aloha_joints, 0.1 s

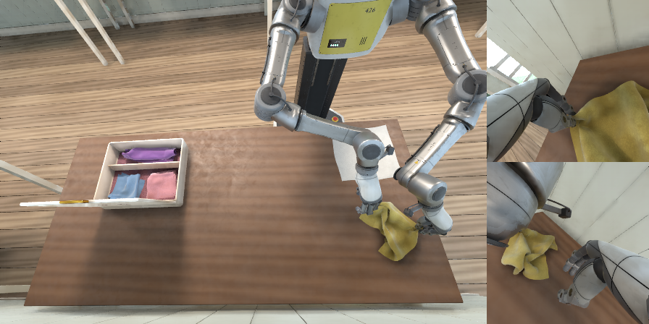R joints 74 34 -79 92 44 -67 75, 741 -21 123, 0 0 -100, 99 14 0, 38, tips 14 24 134, 25 78 135, 7 78 135, -11 79 132. L joints 78 28 -97 59 57 -69 107, 835 197 39, 0 0 -100, -70 -71 0, 0, tips 17 -42 136, 25 -55 136, 5 -52 136, -11 -52 132. Torso joints 713. Base. Camera 996 -382 999, -44 -7 -89, 2 100 -9
[1.360, 0.486, -1.687, 1.021, 0.992, -1.211, 1.869, 0.00, 0.017, -0.042, 0.136, 0.025, -0.055, 0.136, 0.005, -0.052, 0.136, -0.011, -0.052, 0.132, 1.294, 0.597, -1.371, 1.606, 0.765, -1.178, 1.309, 0.37, 0.014, 0.024, 0.134, 0.025, 0.078, 0.135, 0.007, 0.078, 0.135, -0.011, 0.079, 0.132, 0.713, 0.000, 0.000, 0.000]

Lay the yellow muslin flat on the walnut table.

[1.369, 0.509, -1.677, 1.061, 0.993, -1.231, 1.873, 0.00, 0.020, -0.068, 0.125, 0.022, -0.041, 0.130, 0.005, -0.044, 0.132, -0.011, -0.052, 0.131, 1.294, 0.597, -1.371, 1.606, 0.765, -1.178, 1.309, 0.36, 0.014, 0.023, 0.134, 0.025, 0.078, 0.135, 0.007, 0.078, 0.135, -0.011, 0.079, 0.132, 0.713, 0.000, 0.000, 0.000]
